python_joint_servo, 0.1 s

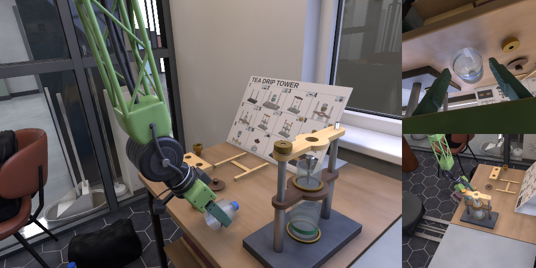R joints 3 57 115 -2 -25 0, 903 -42 39, 54 -1 -84, 2 100 0, 80. Torso joints 736. Base. Camera 625 -455 445, 49 79 -37, 83 -55 -8
arm.servo_j([0.055, 0.996, 2.008, -0.039, -0.432, 0.004])
arm.gripper.move(0.080)
torso.move(0.736)
base.move(0.000, 0.000, 0.000)

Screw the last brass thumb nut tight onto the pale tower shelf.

arm.servo_j([0.045, 0.957, 2.021, -0.034, -0.369, -0.042])
